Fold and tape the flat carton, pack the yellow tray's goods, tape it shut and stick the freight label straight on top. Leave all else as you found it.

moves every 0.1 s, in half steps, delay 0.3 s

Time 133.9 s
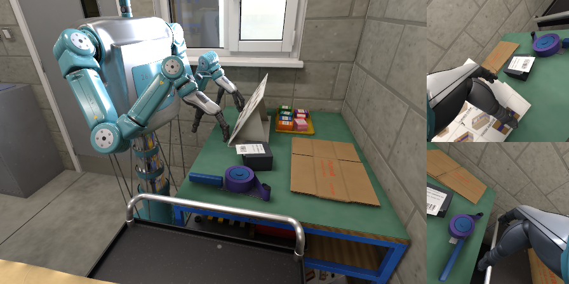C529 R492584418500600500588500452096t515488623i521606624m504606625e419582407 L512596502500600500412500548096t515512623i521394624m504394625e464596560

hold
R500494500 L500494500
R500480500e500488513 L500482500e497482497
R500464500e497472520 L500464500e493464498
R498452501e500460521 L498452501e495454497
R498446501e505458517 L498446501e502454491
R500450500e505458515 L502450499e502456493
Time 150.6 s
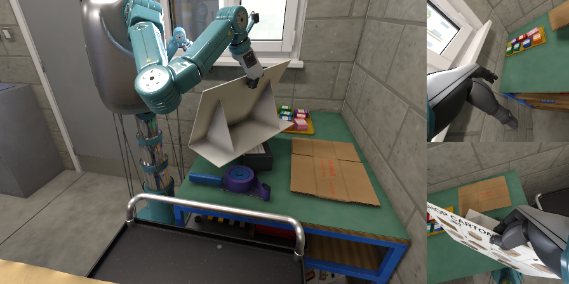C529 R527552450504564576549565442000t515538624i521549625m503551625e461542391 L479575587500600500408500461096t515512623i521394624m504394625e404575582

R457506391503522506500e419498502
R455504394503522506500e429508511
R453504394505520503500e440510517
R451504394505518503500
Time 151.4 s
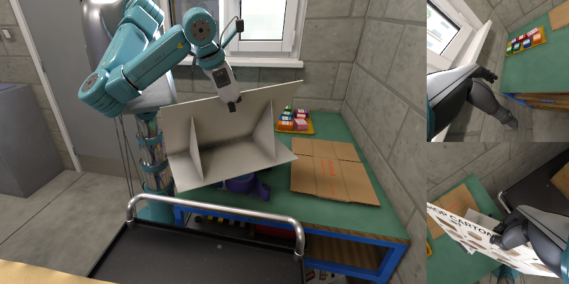C529 R510554405525562574523571433000t515538624i521549625m503552625e429542392 L479575587500600500408500461096t515512623i521394624m504394625e404575582

R450506396502520502500
R450508396502520502500
R452510398501522504500
R452512398499524504500
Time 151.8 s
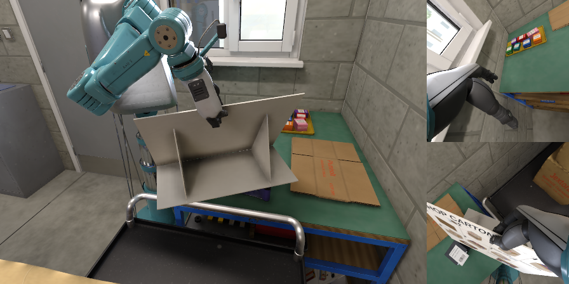C529 R500554383534562571514571431000t515538624i521549625m503552625e422541394 L479575587500600500408500461096t515512623i521394624m504394625e404575582

R454516398499524506500
R454520398497526507500
R454520400497528509500
R454520400497528509500
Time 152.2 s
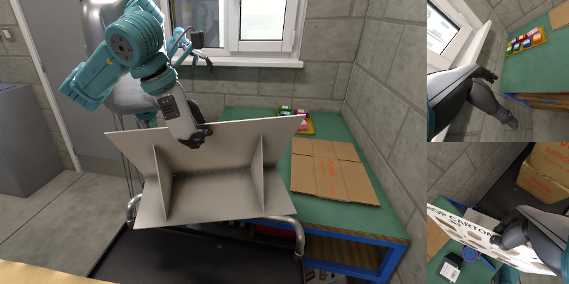C529 R491556361543562565502571430000t515538624i521549625m504551625e419538392 L479575587500600500408500461096t515512623i521394624m504394625e404575582

R456522401495528509500
R457522403495528509500e529478481
R464518423497524507500e536488482
R476514449499516504500e530492487
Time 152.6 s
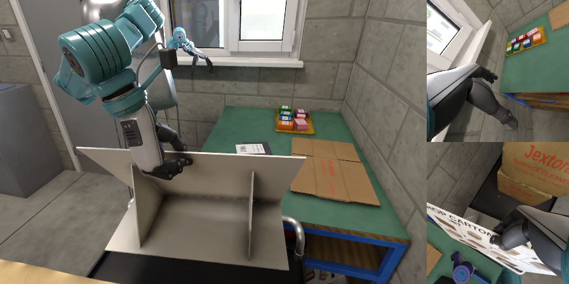C529 R481560340551566555485570430000t515538624i521549625m504552625e421532389 L479575587500600500408500461096t515512623i521394624m504394625e404575582

R488508474499508504500
hold
hold
hold
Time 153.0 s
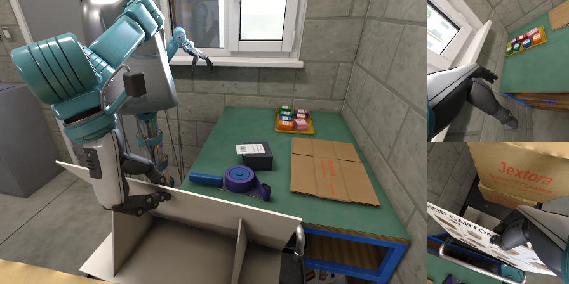C529 R474563323557569545472567432000t515538624i521549625m504552625e427528385 L479575586500600500408500461096t515512623i521394624m504394625e404575582

R500512500500498498500
R502528498499494496500
R502546498499488496500
R504556497497488496500
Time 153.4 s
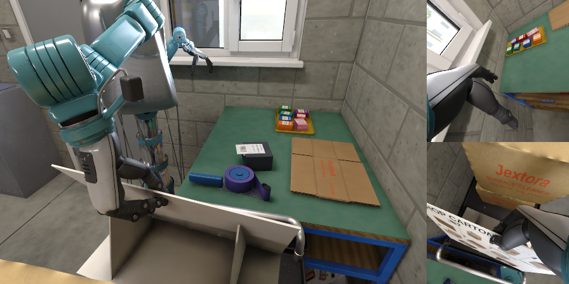C529 R474564322556571543470566431000t515538624i521549625m504552625e428528385 L479575587500600500408500461096t515512623i521394624m504394625e404575582

R504564497500492498500
R500564500500496500500
R500562500
R498560500
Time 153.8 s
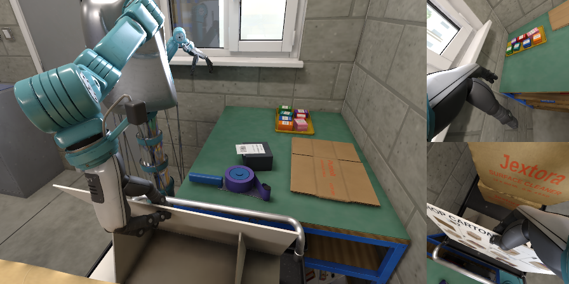C529 R475573321555570546476566429000t515538624i521549625m504552625e429531386 L479575587500600500408500461096t515512623i521394624m504394625e404575582

R500548500m501488493
R500536500
R500528500
R500524502
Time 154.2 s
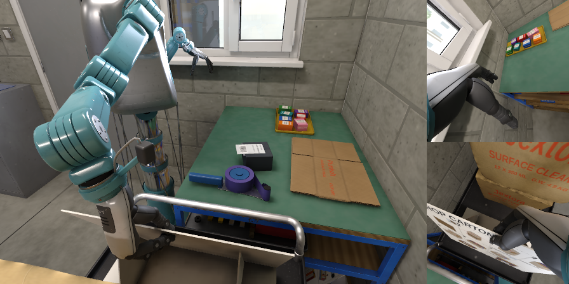C529 R475586321554570547478566428000t515538624i521549625m504552625e433534386 L479575587500600500408500461096t515512623i521394624m504394625e404575582

R500518502
R498514500
R498514498
Ri497480489m503490494
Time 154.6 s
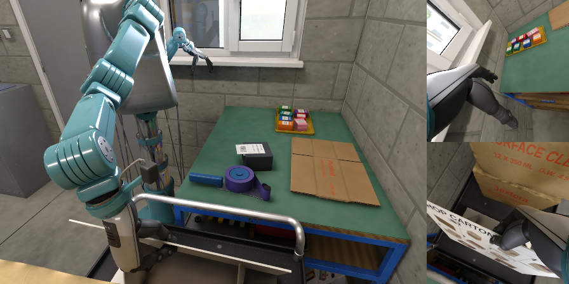C529 R475593321554570547478566428000t515537624i521548625m502551625e435536387 L479575587500600500408500461096t515512623i521394624m504394625e404575582

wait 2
Rt503521492i498490495m502495497
Rt499500500i499500500m499500500
Rt500499500i501501500m499501500
Rt500499499i502502500m499503500
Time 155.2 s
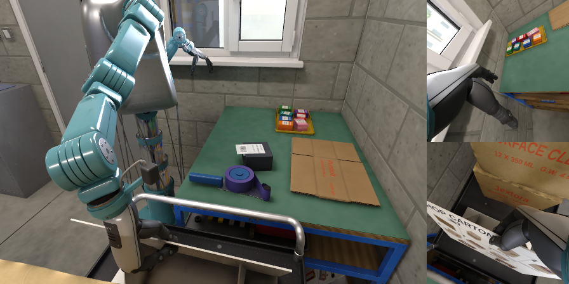C529 R475594321554570547478565428000t515536624i521547624m502550624e436535387 L479575587500600500408500461096t515512623i521394624m504394625e404575582

Rt501500499i501503500
Rt501500499i500504500m500504500
R498502500t500495500i500513501m500510501
Rt500489500i500518501m500515501
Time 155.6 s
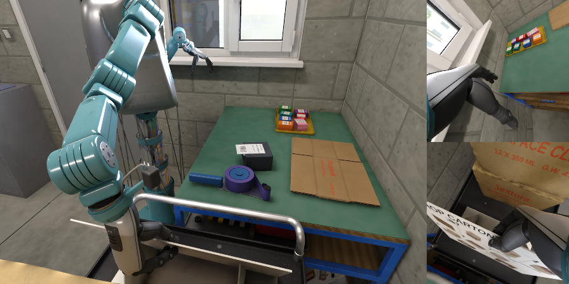C529 R475595321554570547478566428003t515531625i521548624m502551623e436536387 L479575587500600500408500461096t515512623i521394624m504394625e404575582

Rt500484500i500521501m500516501
Rt500490500m502514501
Rt500498500i500508500
hold
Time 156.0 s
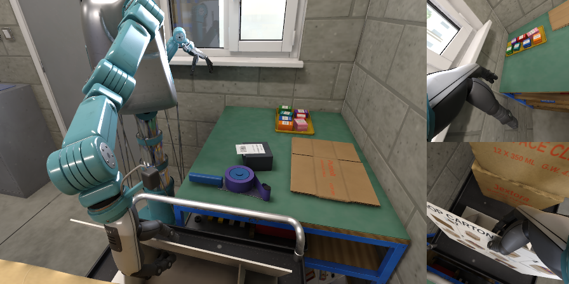C529 R475595321554570547477566428024t515524624i521563625m502563624e436536387 L479575587500600500408500461096t515512623i521394624m504394625e404575582

hold
hold
hold
hold
hold
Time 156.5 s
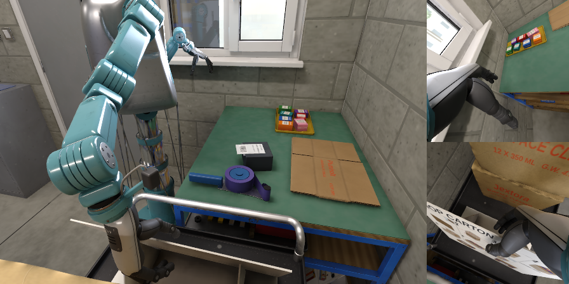C529 R475595321554570547477566428040t515519624i521574625m504574625e436536387 L479575587500600500408500461096t515512623i521394624m504394625e404575582

hold
R500496498
R499488494
R496476486
R494460477
R493450471
R493448471
R494454475
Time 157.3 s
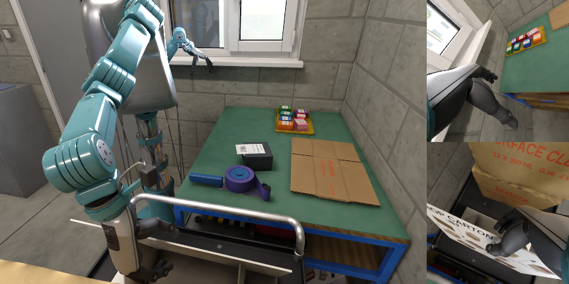C529 R474593320554570547477566428040t515519624i521574625m504574625e437534386 L479575587500600500408500461096t515512623i521394624m504394625e404575582

R495468483e544440483
R498482490e533456491
Re516480498
hold
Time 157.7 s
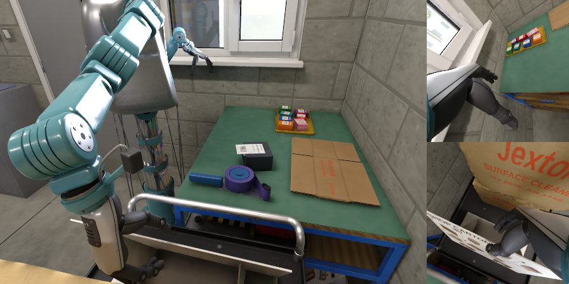C529 R473582314554570547478566428040t515519624i521574625m504574625e443522381 L479575587500600500408500461096t515512623i521394624m504394625e404575582

hold
hold
hold
hold
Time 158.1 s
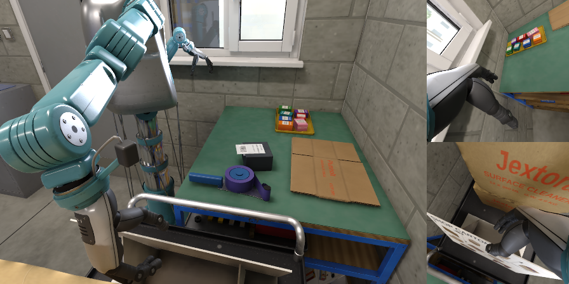C529 R472580313554570547478566428040t515519624i521574625m504574625e448516379 L479575587500600500408500461096t515512623i521394624m504394625e404575582

R502500500
R508496499498496498500
R520488497496494499500
R530482495494490499500e502500502
R540476498491486497500e498508500
R548470499491484495500e498508502
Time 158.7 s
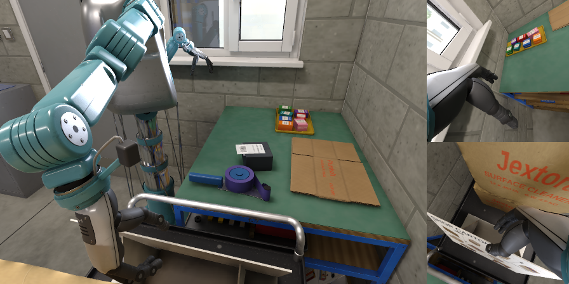C529 R473580313554570547478565427040t515519624i521574625m504574625e448516379 L479575587500600500408500461096t515512623i521394624m504394625e404575582

R559464501489480496500e501506504
R568460508487476496500
R577454516487474494500
R583452526485470494500
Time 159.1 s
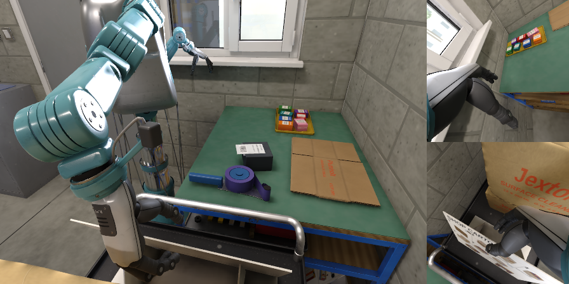C529 R481575312551572548487562422040t515519624i521574625m504574625e448517380 L479575587500600500408500461096t515512623i521394624m504394625e404575582

R586448535485468494500
R590446547485464494500
R592444561483462493500
R591446575483460493500e496512503
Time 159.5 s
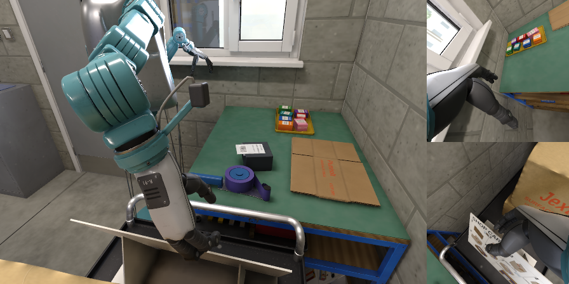C529 R497566315544575550504553416040t515519624i521574625m504574625e448519380 L479575587500600500408500461096t515512623i521394624m504394625e404575582

R585448590485458492500
R579450603485458494500
R572452614483456495500
R563456622483456495500
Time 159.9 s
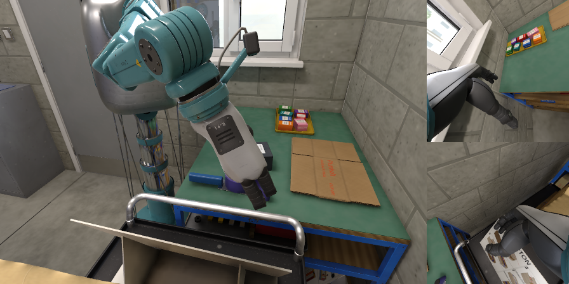C529 R515554328533580550530541414040t515519624i521574625m504574625e449522381 L479575587500600500408500461096t515512623i521394624m504394625e404575582

R550460630485456494500
R539466634485456494500
R525472636485456494500e507518507
R515476633487458494500e507522509
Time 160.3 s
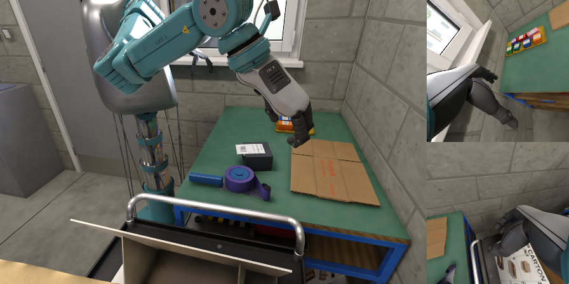C529 R530545351520586547557529423040t515519624i521574625m504574625e449525381 L479575587500600500408500461096t515512623i521394624m504394625e404575582

R504480629487460494500
R493486623487462496500
R485490614490464498500
R479494602490466498500e507512505
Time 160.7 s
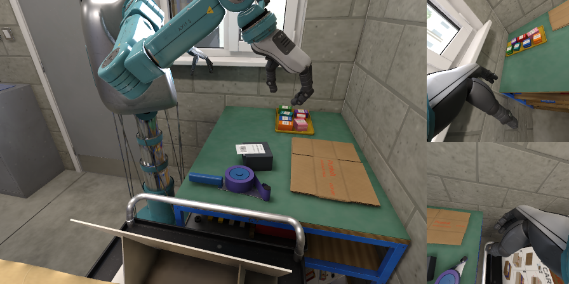C529 R536538379510591541579518442040t515519624i521574625m504574625e450528383 L479575587500600500408500461096t515512623i521394624m504394625e404575582

R476496593489470496500e505512505
R476498581491474497500e505512505
R476500566493478497500
R478500554495482497500
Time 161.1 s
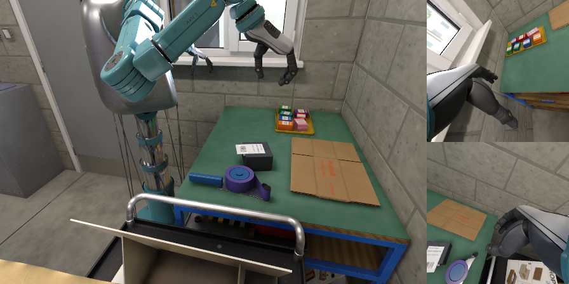C529 R533536403502594534592511463040t515519624i521574625m504574625e451530384 L479575587500600500408500461096t515512623i521394624m504394625e404575582

R480502542496486499500
R486502528496488501500
R493500517
R497500507500498500500
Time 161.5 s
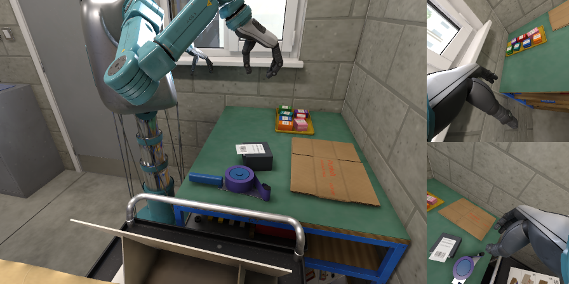C529 R528536418500596528597506478040t515519624i521574625m504574625e451532384 L479575587500600500408500461096t515512623i521394624m504394625e404575582

hold
hold
hold
hold
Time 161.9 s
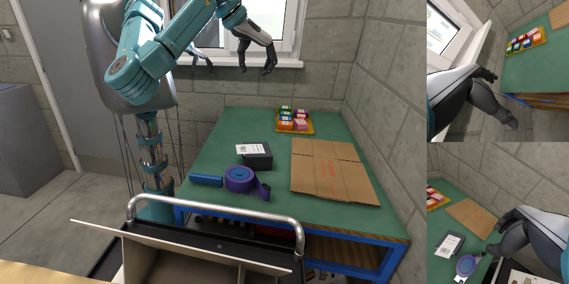C529 R526536422499597526598506483040t515519624i521574625m504574625e451532384 L479575587500600500408500461096t515512623i521394624m504394625e404575582

R502502502502500500500
R505504505504500501500e507508503
R508506511506500501500e511512506
R510510515508498501500e513514508
R513512520510498502500e513516508
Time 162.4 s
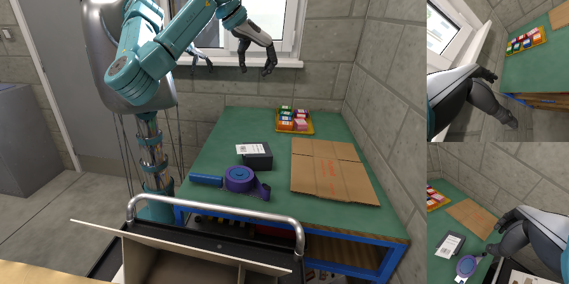C529 R526537422499596527598506483040t515519624i521574625m504574625e451532385 L479575587500600500408500461096t515512623i521394624m504394625e404575582

R516516526512498502500e518520511
R519516531515498504500e523522515
R522518537517498503500e527524518
R525518545517496503500e532526521
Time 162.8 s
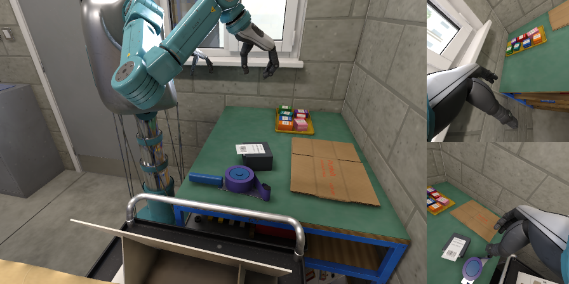C529 R528539426497594533598508485040t515519624i521574625m504574625e454535386 L479575587500600500408500461096t515512623i521394624m504394625e404575582

R529520554519494505500e536526525
R530518562519494505500e541526528
R531516570519492505500e545526529
R532512576519490505500e550524533
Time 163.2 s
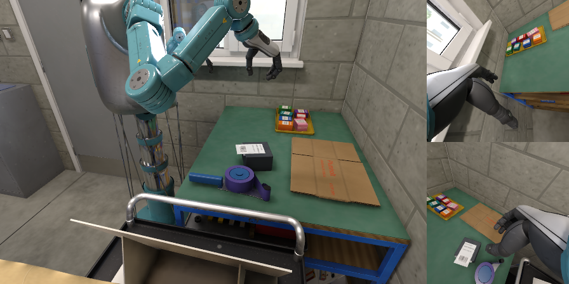C529 R533542435493590544598513488040t515519624i521574625m504574625e459540390 L479575587500600500408500461096t515512623i521394624m504394625e404575582

R531508584519490505500e552518536
R530504590517488505500e555514540
R529502597515486506500e559510543
R526498601513486504500e562506545
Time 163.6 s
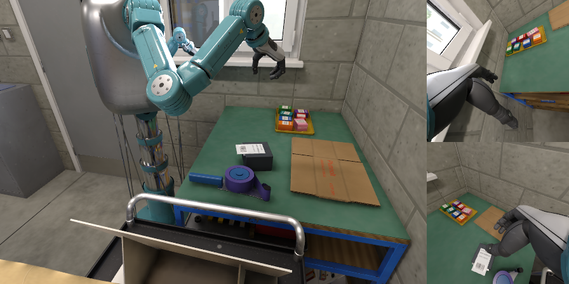C529 R539545451486582555598519497040t515519624i521574625m504574625e469545396 L479575587500600500408500461096t515512623i521394624m504394625e404575582

R522494606510486502500e564498545
R518490606509484503500e564490547
R516486605504484501500e564482549
R512484603500484500500e564474547
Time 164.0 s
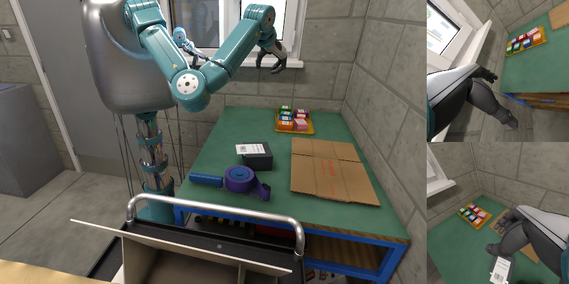C529 R545545472477576561597522509040t515519624i521574625m504574625e482546405 L479575587500600500408500461096t515512623i521394624m504394625e404575582

R509484600498486498500e562468545
R506484594493488497500e557462544
R505484586491488495500e553454542
R506484576489490494500e549448539
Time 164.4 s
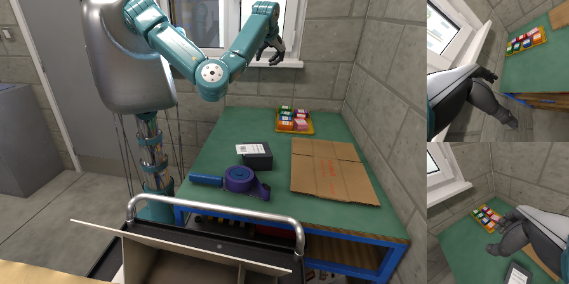C529 R547542494468575558595524521040t515519624i521574625m504574625e496542415 L479575587500600500408500461096t515512623i521394624m504394625e404575582

R506486568487492492500e544446536
R509488557486494490500e539442532
R511488547484496488500e533442527
R516488538484498486500e528438526
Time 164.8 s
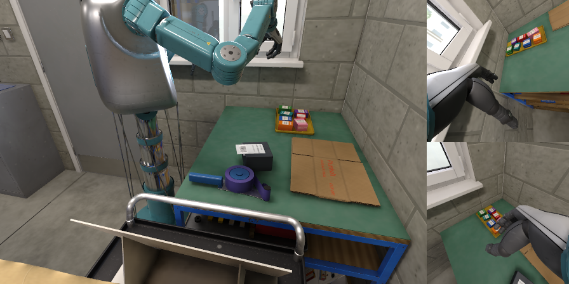C529 R549539511467580550594522527040t515519624i521574625m504574625e508533424 L479575587500600500408500461096t515512623i521394624m504394625e404575582

R519490529484502486500e524438523
R521490519484504486500e519438521
R524488510484504486500e515440520
R525486504484504486500e511444517
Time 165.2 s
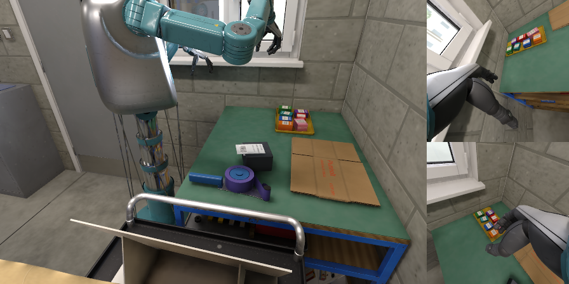C529 R552537520473588539595518527040t515519624i521574625m504574625e515520431 L479575587500600500408500461096t515512623i521394624m504394625e404575582

R526486500486506486500e506452511
R528486496488506486500e503456508
R525486494490506487500e504456510
R523488492490506489500e501460504
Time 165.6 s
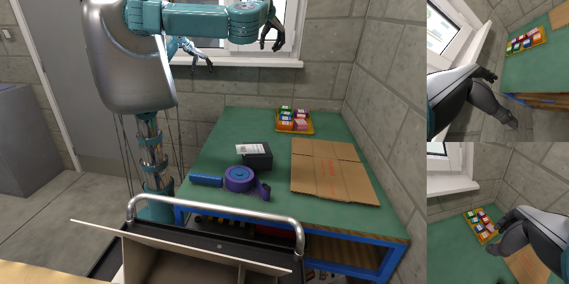C529 R557535522482594528597511522040t515519624i521574625m504574625e519508435 L479575587500600500408500461096t515512623i521394624m504394625e404575582

R521488491491506491500e501466508
R517488491493504493500e501474504
R511492494495504495500e498484502
R507494495e500492502
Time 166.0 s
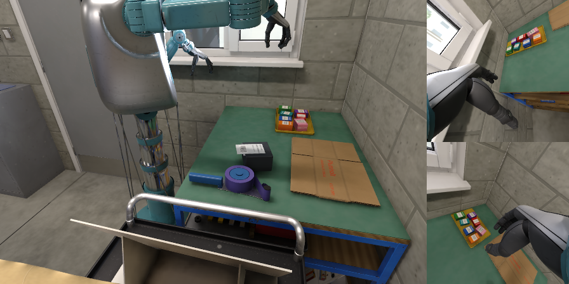C529 R563533520492597521598504517040t515519624i521574625m504574625e519499436 L479575587500600500408500461096t515512623i521394624m504394625e404575582

R506498497500502498500e500498502
Re500498500
R500500500
hold
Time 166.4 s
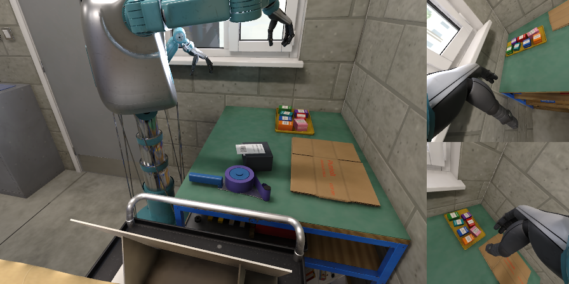C529 R565531519496598519599502515040t515519624i521574625m504574625e519495437 L479575587500600500408500461096t515512623i521394624m504394625e404575582

hold
L508498501500506500500
L520492499500512500500
L538486498500522500500
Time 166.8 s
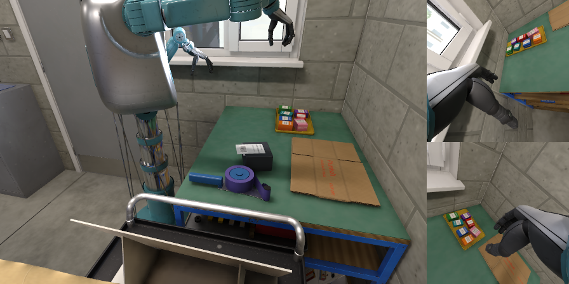C529 R566531519496598519599501514040t515519624i521574625m504574625e519494437 L479575587500600500408500461096t515512623i521394624m504394625e404575582

L552480498500530500500
L559474501500536500500
L561468501500538500500
L561462503500538498500
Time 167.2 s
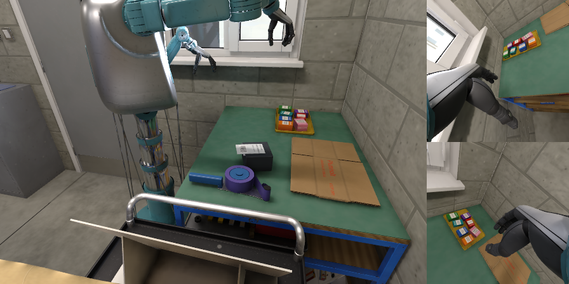C529 R566531519496598519599501514040t515519624i521574625m504574625e519494437 L485573586500600500404500473096t515512623i521394624m504394625e408574584

L559456505499538496500
L556446508499538496500
L552438510497538494500e561452541
L550430512495536493500e550438563
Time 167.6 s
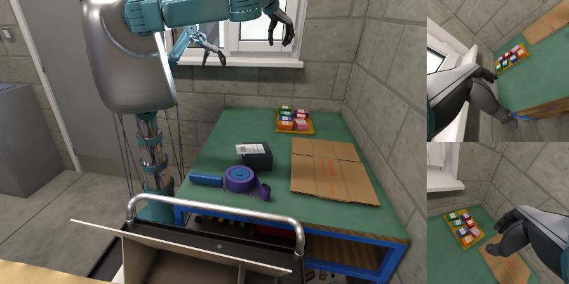C529 R566531519496598519599501514040t515519624i521574625m504574625e519494437 L498566587500600501400500500096t515512623i521394624m504394625e422569591

L547422515495536493500e541424579
L541414516495534491500e539420567
L535414517492530489500e539430541
L526432512493524491500e528446526
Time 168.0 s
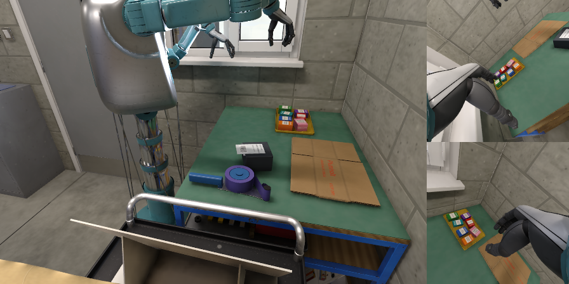C529 R566531519496598519599501514040t515519624i521574625m504574625e519494437 L509552589503600498404504527096t515512623i521394624m504394625e435558600

L517456507495516495500e514460524
L507480505e502478516
L502494502
hold
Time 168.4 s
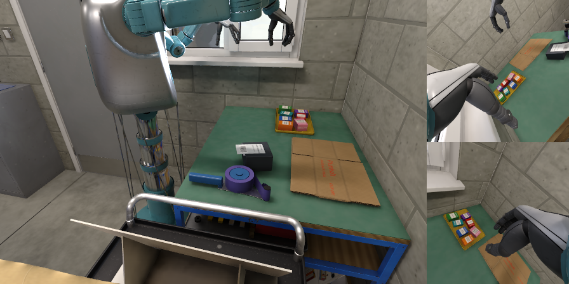C529 R566531519496598519599501514040t515519624i521574625m504574625e519494437 L516536591508599492412511546096t515512623i521394624m504394625e443543610

hold
hold
hold
B500500495
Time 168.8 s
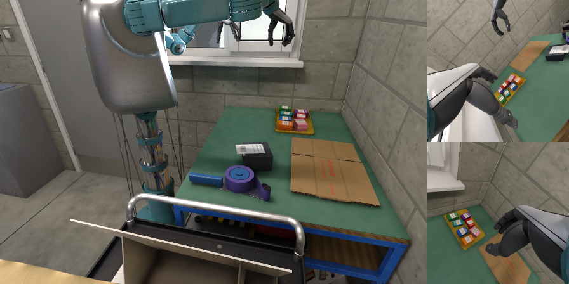C529 R566531519496598519599501514040t515519624i521574625m504574625e519494437 L516535592509599492413511547096t515512623i521394624m504394625e443540612

B500500483
B500500466
B500500451
B500499441
B499499436
